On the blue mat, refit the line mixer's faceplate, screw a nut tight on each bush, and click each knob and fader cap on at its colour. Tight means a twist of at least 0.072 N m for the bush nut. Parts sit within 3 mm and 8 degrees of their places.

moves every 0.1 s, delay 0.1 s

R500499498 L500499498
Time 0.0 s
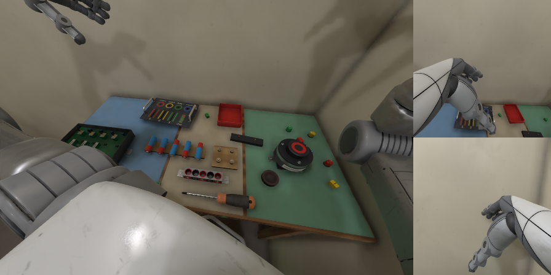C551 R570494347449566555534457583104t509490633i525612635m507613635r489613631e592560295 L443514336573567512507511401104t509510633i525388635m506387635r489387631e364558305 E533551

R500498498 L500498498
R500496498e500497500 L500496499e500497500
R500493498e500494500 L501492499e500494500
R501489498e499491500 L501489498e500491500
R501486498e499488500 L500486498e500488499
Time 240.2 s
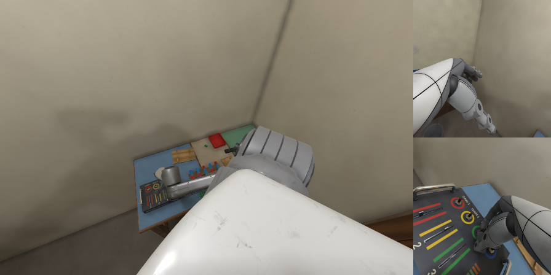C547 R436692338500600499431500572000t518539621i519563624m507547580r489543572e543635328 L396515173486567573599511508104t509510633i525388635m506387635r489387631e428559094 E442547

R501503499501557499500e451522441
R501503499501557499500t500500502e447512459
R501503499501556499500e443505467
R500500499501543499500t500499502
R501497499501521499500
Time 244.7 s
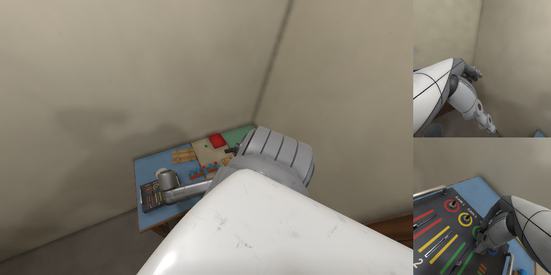C547 R436692338501600500439500579004t517536622i519565624m507547580r489543572e540638323 L396515173487567573599511508104t509510633i525388635m507387635r489387631e428559094 E442547

Rt501505500i500495500
Rt501505500i500495500
Rt500500499i501494500
Rt501506497i501495497r500501499
Rt501507497m500500498r500501498
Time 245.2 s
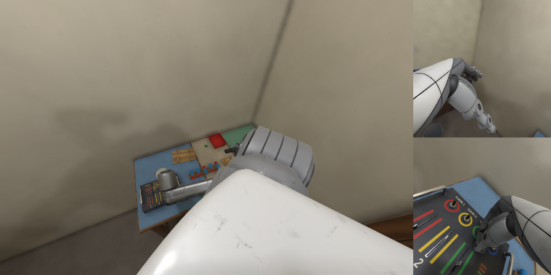C547 R436692338500600500439500579000t517538623i519561625m507547580r489543572e540638323 L396515173487567573599511508104t509510633i525388635m507387635r489387631e428559094 E442547

Rt501508498r500500497
Rt501508498i501495498m500500497r500500497
Rt501509497i501494497m500500497
Rt501509497i501492496r500501498
L502499501
Rt501511496i502491495m500501498r500500498
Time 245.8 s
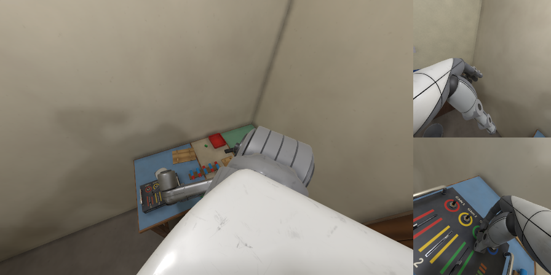C547 R436692338501600500439500579000t518538623i519562624m507547576r489544567e540638323 L396515173487567573599511508104t509510633i525388635m507387635r489387631e428559094 E442547

R501500500500506501500
R501500500500516501500t501512496i502489495r500500499
R501500500500521500500t502513495i502489494m500500499r500501499
R501500500500521500500t502514495i502488494r500501499
R501501500500520500500t502514494i502487493m500500498e482508481
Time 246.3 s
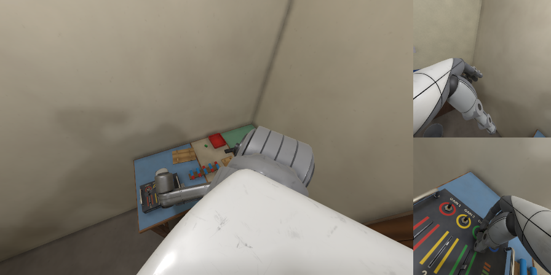C547 R436692338500600500455500589000t518539623i519562624m507548574r489545565e537641316 L396515173487567573599511508104t509510633i525388635m507387635r489387631e428559094 E442547

R500501500500520500500t502515494r500500499
R501501500500520500500t502516493i503486492
R501501500500519500500t502517493i503485492r500500499
R500501500501519500500t502517493i502484491m500500499r500500499
R500501500501519500500t502518492r500501498
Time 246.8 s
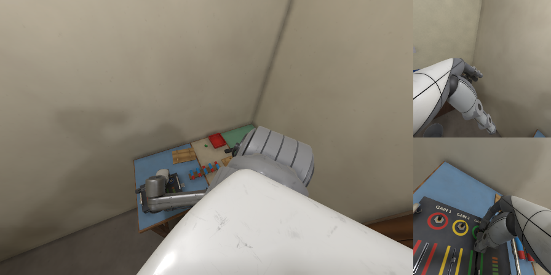C547 R437692338500600500490500600000t518539623i521561624m507548572r489545564e527645306 L396515173486567573599511508104t509510633i525388635m507387635r489387631e428559094 E442547

R500501500500520500500t503519492i503483491m500500498e479501487
R500501500500520500500t503520491i504483490
R500501500500519500500t503521491i504482490
R500501500500519500500t503521491i504481489r500500499
R500501500500520500500t503522490m500501499
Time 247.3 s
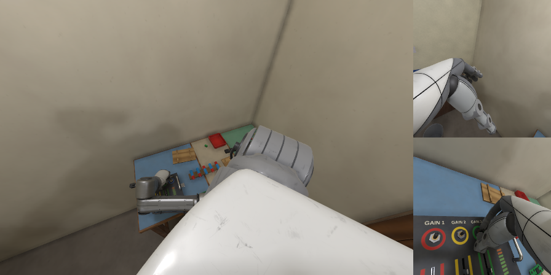C547 R437692338500600500526500597000t518539623i519562624m507548570r489546562e517646298 L396515173486567573599511508104t509510633i525388635m507387635r489387631e428559095 E442547

R500501500500520500500t503523490i504480488
R500501500500515500500t503523490
R500501500500508500500t503523489m500500499r499501499
Rt503523489
Rt503523489
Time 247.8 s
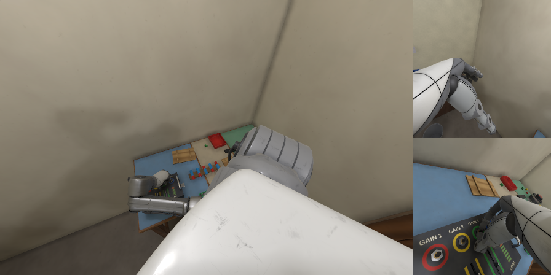C547 R437692338500600500551500586001t518538623i520562624m507549569r489546561e508645293 L396515173487567573599511508104t509510633i525388635m506387635r489387631e428559095 E442547

Rt503523489
Rt501512495i501489494
R500500501t500499500i500499500
R500497501i500501500
R500494500t500499500
R500488500t500499500i500502500
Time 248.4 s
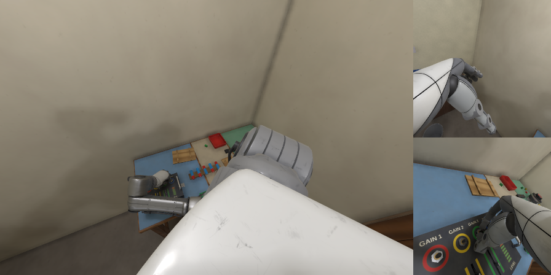C547 R437692338500600500552500586001t517537623i520562624m507548568r488547560e508645292 L396515173487567573599511508104t509510633i525388635m507387635r489387631e428559094 E442547

R501480500t499497500i499504500m500499505r501498504e498499504
R501474500t499495499i498506500m500498508r500499505e497499505
R501472501m499498508r500499506
R501478501t500498499m499500506r500499506
R501489500m500500502
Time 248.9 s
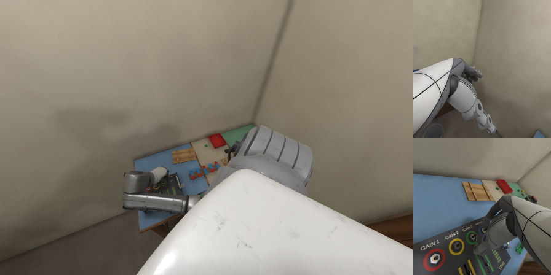C547 R437681337500600500552500586008t517533622i518568624m507546575r489545565e507644294 L396515173487567573599511508104t509510633i525388635m507387635r489387631e428559094 E442547

Rm500500502r500499504
Rm500500502r500499502
hold
Rm500501502
Rm500501501
Rt499497503i499505504
Rt497486511i498518511
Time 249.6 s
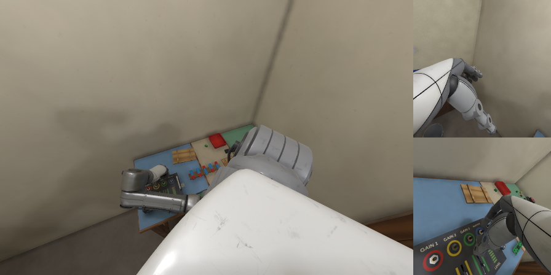C547 R437678337500600500552500586009t517533622i518569624m507547580r489544571e507644294 L396515173487567573599511508104t509510633i525388635m507387635r489387631e428559094 E442547

Rt494470513i497533511
Rt494465507i500535504
Rt495473500
Rt498486497
Rt499494498
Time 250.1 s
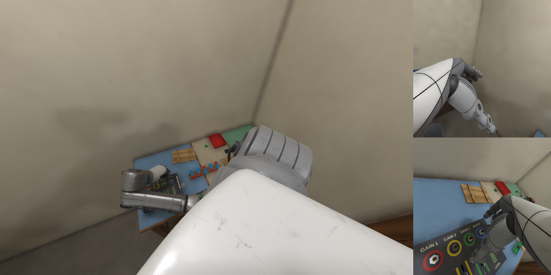C547 R437678337500600500552500586066t510496635i516610635m507547580r489544571e507644294 L396515173487567573599511508104t509510633i525388635m507387635r489387631e428559094 E442547

Ri500501500
hold
hold
R522496510499495498500t501505501i500498501
R542493520499490497500t501509501i500495501
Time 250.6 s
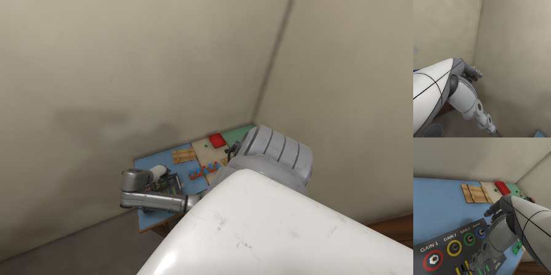C547 R437678338500600500551500586073t509490633i516612634m507547580r489543571e507644294 L396515173487567573599511508104t509510633i525388635m507387635r489387631e429559094 E442547

R550494523499488497500t502511501i500492501
R550496523499488496500t502510500i500491500e549501518
R549498523499488495500t502510500i500490500e548498517
R548499522499488495500t502510500i500490500e544498502
R548499522499489495500t502510500i500490500e540498488
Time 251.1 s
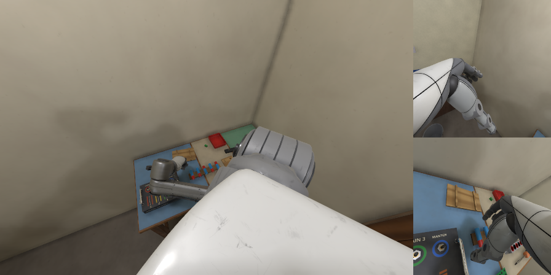C547 R464676350509600499530499595050t511506634i517598635m507547580r489543571e531645302 L396515173487567573599511508104t509510633i525388635m506387635r489387631e428559094 E442547

R549499522500489496500t502511500i500490500e543494493
R550500522500488496500t502511500i500490500
R550500523500488495500t502509500i500489500
R550500523500488495500t501508500i499489500
R549500522500488496500t501506500i500495500e553477511
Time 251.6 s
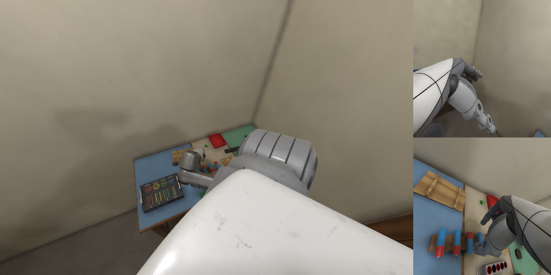C547 R490676363518598500508498600026t514522634i517581635m507547580r489543571e557641302 L396515173487567573599511508104t509510633i525388635m507387635r489387631e428559094 E442547

R548500522500488496500t500500501i500495500e552473511
R549499522500488496500t500501500e550469509
R548500522500488496500t500501499i500496499e548466507
R549500522500488496500t501510498i501490498m500500498r500500498
R549500522501488496500t500501500i500499500m499500500r500500501
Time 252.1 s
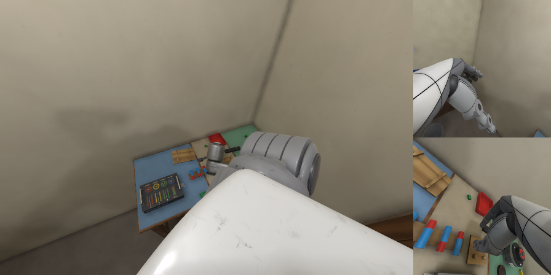C547 R516676375525597505484499599018t515527634i517574635m507547580r489543571e584625307 L396515173487567573599511508104t509510633i525388635m506387635r489387631e428559094 E442547

R549500522501488496500t500504500i500497500m500500499r500500499
R549500522502488496500t499497501i499504501m500500501r500500501e536460502
R549500521503488496500e532460500
R549500521503488496500m500500501
R548500521502488496500
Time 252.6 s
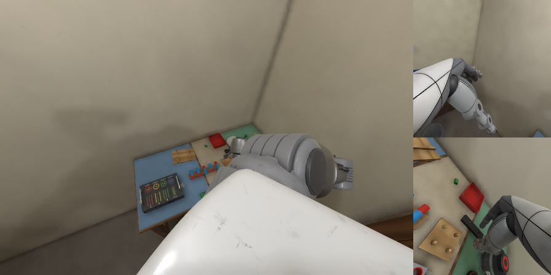C547 R543676388531594514462499592016t515528634i516573635m507547580r489543571e605604309 L396515173487567573599511508104t509510633i525388635m507387635r489387631e428559094 E442547

R548500521502488497500t500499500
R549500521503488497500
R549500522503488496500
R548500522503488496500
R548500521503488496500
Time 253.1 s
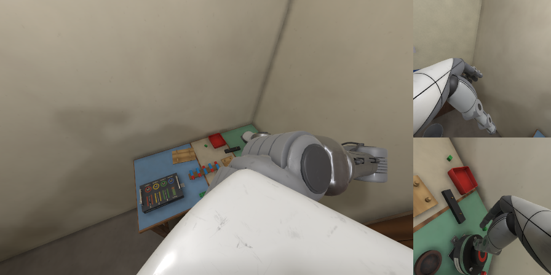C547 R570676400533591525441499581017t515527634i516574635m507547580r489543571e614588308 L396515173486567573599511508104t509510633i525388635m507387635r489387631e427559094 E442547

R549500521503488496500
R547502521503488497500
R547505520502488497500
R544511519503489496500
R541518519503489497500
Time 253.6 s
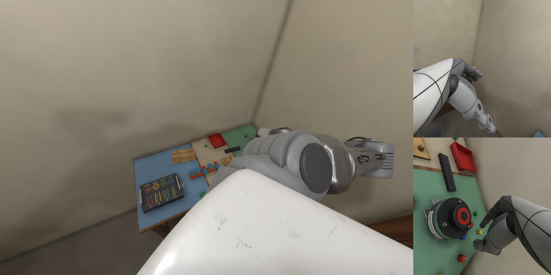C547 R596677413532587537424500565017t515527634i516574635m507547580r489543571e615583309 L396515173486567573599511508104t509510633i525388635m507387635r489387631e427559094 E442547

R537525516503489497500
R531527514503491497500
R520519508502494498500
R510509503501497499500
hold
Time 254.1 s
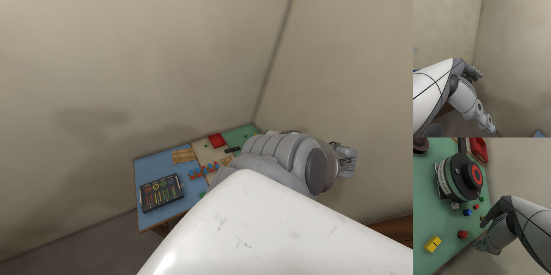C547 R612689420528584547414500552017t515527634i516574635m507547580r489543571e606597316 L396515173486567573599511508104t509510633i525388635m507387635r489387631e427559094 E442547

R500500500
hold
hold
R500508499
R499517499
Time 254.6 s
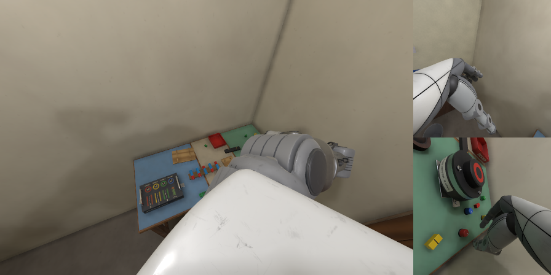C547 R612690420528584547414500552017t515527634i516574635m507547580r489543571e605598317 L396515173486567573599511508104t509510633i525388635m507387635r489387631e427559094 E442547

R499520499
R499517499
R500513499
R499509500
R500505500
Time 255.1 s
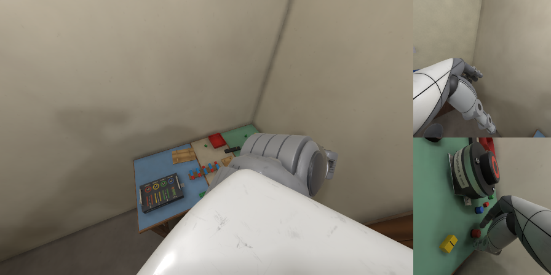C547 R612699420528584547414500552017t515527634i516574635m507547580r489543571e599605319 L396515173486567573599511508104t509510633i525388635m507387635r489387631e427559094 E442547

hold
hold
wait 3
R499499499
hold
hold
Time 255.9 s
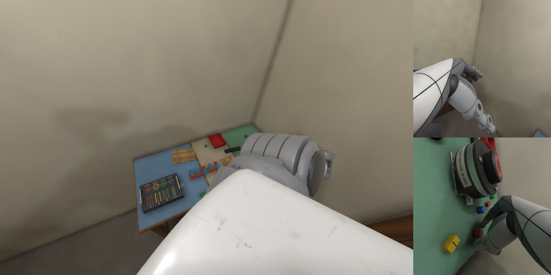C547 R612700420528584547414500552017t515527634i516574635m507547580r489543571e597606320 L396515173486567573599511508104t509510633i525388635m507387635r489387631e427559094 E442547

hold
Rt501503500i500497500
Rt501505500i500495500
Ri500495500
Rt501504500i500495500
Rt500503500i500495500
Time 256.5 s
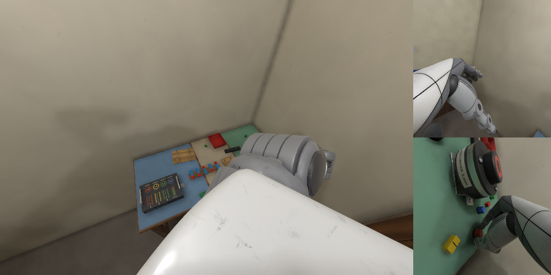C547 R612700420528584547414500552010t515532634i517569636m507547580r489543571e597606320 L396515173486567573599511508104t509510633i525388635m507387635r489387631e427559094 E442547

Rt500503500i500495500
Rt501504500i501494500
Rt500504499i501495498
Rt501512496i502488495m500500497r500500497
Rt502520493i503481492
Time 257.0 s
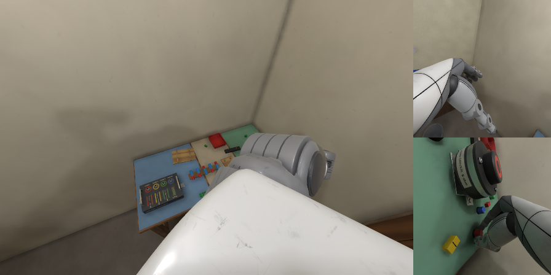C547 R612700420528584547414500552006t516534634i517564636m507547580r489543571e598606320 L396515173486567573599511508104t509510633i525388635m507387635r489387631e427559094 E442547

R500499500t502521493i503481493m500500496r500500497
R500497500t502521493m500500497r500500497
R500492500t502521493m500500497r500500497
R500484500t502521493m500500497r500501497
R500478499t502521493m500500497r500501497
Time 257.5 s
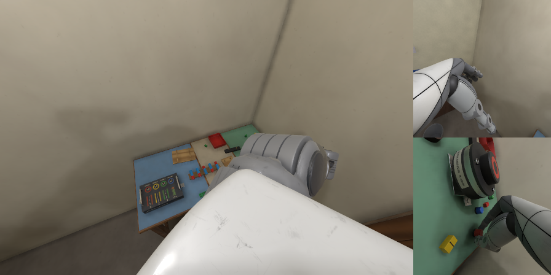C547 R612697420528584547415500552004t516535634i517563635m507547575r489544566e599605319 L396515173486567573599511508104t509510633i525388635m507387635r489387631e427559094 E442547

R499475500t502521493m500500497r500501497
R499480500t502521493m500500497r500501497
R500490500t502520493m500500497
R500497500t502520493m500500497r500501498
Rt502520493m500501497r500501499
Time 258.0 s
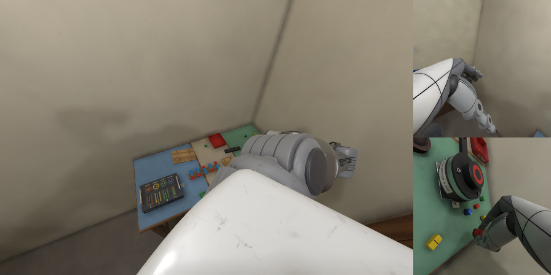C547 R612688420528584547414500552004t516535634i517564635m507548570r489545561e606597316 L396515173486567573599511508104t509510633i525388635m507387635r489387631e427559094 E442547

Rt502520493r500501499
R496489498500497500500t502520493
R489469494500491500500t502520493
R480462490500486500500t502520493
R471470485500484500500t502520493
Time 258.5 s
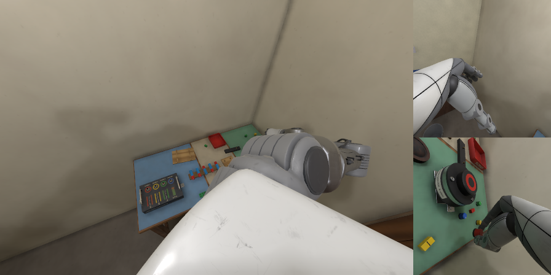C547 R609680418525584549410500544005t516535634i517564635m507549567r489547560e610591314 L396515173486567573599511508104t509510633i525388635m507387635r489387631e427559094 E442547

R463482482500484501500t502520493
R458491480500484501500t502520493
R454496480500484501500t502520493
R453499479500484500500t502520493e502498496
R453500478499484500500t502520493
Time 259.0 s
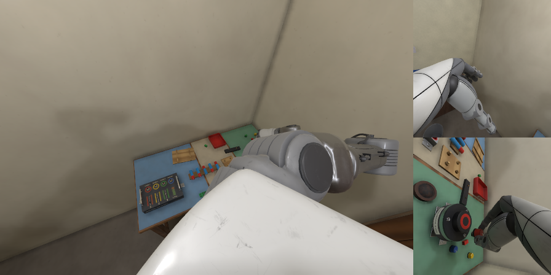C547 R587673408509584554401500516005t516535634i517564635m507549567r489547560e616581310 L396515173486567573599511508104t509510633i525388635m507387635r489387631e427559094 E442547

R452501478499484501500t502520493
R452501478500484501500t502520493
R452500478500484501500t502520493
R452500478499484501500t502520493
R453500479499484500500t502520493
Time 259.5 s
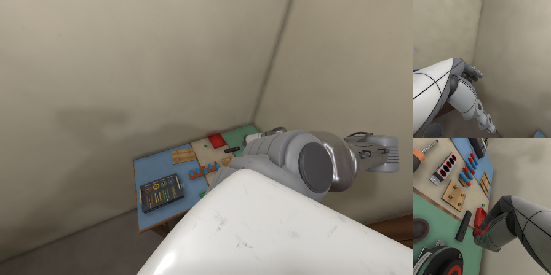C547 R561673396493584554401500487005t516535634i517564635m507549567r489547560e616579311 L396515173486567573599511508104t509510633i525388635m507387635r489387631e427559094 E442547

R453500479500484500500t502520493
R453500479500484501500t502520493
R452500479499484501500t502520493
R452500479499484500500t502520493
R453500479499484500500t502520493
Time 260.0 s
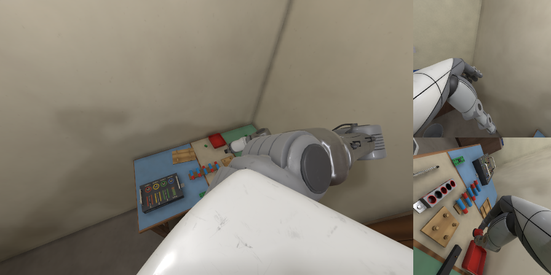C547 R534673384478584550409500459005t516535634i517564635m507549567r489547560e613578320 L396515173486567573599511508104t509510633i525388635m507387635r489387631e427559094 E442547

R453499479499484500500t502520493
R453499480499484500500t502520493
R453500480500484500500t502520493
R453499480500484501500t502520493
R453499479499484501500t502520493
